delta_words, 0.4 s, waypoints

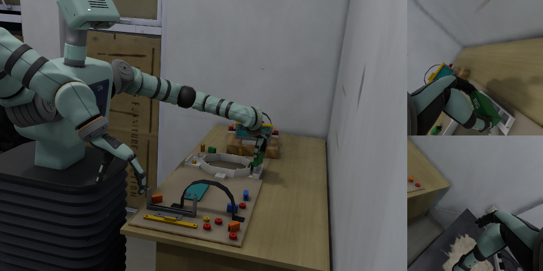R -154 379 815, 0 100 0, 97 0 -26, 81, tips 13 -10 103, 18 89 104, 3 90 105. L 265 579 1609, -1 100 0, -51 -1 -86, 55, tips 13 -4 104, 17 -72 105, 3 -72 105. Base. Camera 685, 2 30 95, 100 -6 0

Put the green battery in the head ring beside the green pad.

R right 0 tipaway 0 L right 7 down 8 away 24 ccw 14 close 14t500486499i501509499m500504500 B500500500
